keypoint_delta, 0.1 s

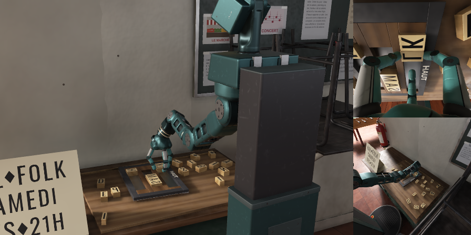R -62 716 1637, 3 100 -9, 98 -5 -19, 51, tips 0 -35 152, 31 18 152, -27 15 151. Base. Camera 765, 0 28 96, 100 -1 0

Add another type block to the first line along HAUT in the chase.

R500500501496500500504500498t500499500i501501500m499501500 B500500500
